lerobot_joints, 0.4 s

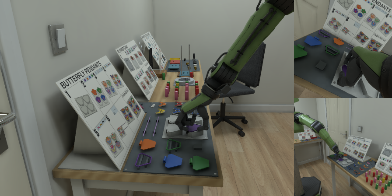R joints -53 78 92 -4 94, 306 -508 21, 1 13 -99, 97 -24 -2, 17, tips 17 25 106, 17 69 107, 6 43 74, -10 40 66. Torso joints 752. Base. Camera 497 256 421, -5 -94 -32, -100 7 -6
{"j1.pos": -53.2, "j2.pos": 78.2, "j3.pos": 91.7, "j4.pos": -4.0, "j5.pos": 93.8, "grip.pos": 17, "thumb_x.pos": 17.3, "thumb_y.pos": 24.6, "thumb_z.pos": 106.4, "index_x.pos": 17.2, "index_y.pos": 69.1, "index_z.pos": 107.5, "middle_x.pos": 6.4, "middle_y.pos": 43.4, "middle_z.pos": 74.2, "ring_x.pos": -10.2, "ring_y.pos": 40.2, "ring_z.pos": 66.2, "t1.pos": 751.7, "forward.pos": 0.0, "left.pos": 0.0, "turn_left.pos": 0.0}

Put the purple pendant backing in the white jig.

{"j1.pos": -53.7, "j2.pos": 79.3, "j3.pos": 91.5, "j4.pos": -3.7, "j5.pos": 94.9, "grip.pos": 18, "thumb_x.pos": 17.2, "thumb_y.pos": 24.6, "thumb_z.pos": 106.4, "index_x.pos": 17.3, "index_y.pos": 69.2, "index_z.pos": 107.4, "middle_x.pos": 6.4, "middle_y.pos": 43.4, "middle_z.pos": 74.3, "ring_x.pos": -10.2, "ring_y.pos": 40.2, "ring_z.pos": 65.4, "t1.pos": 751.7, "forward.pos": 0.0, "left.pos": 0.0, "turn_left.pos": 0.0}
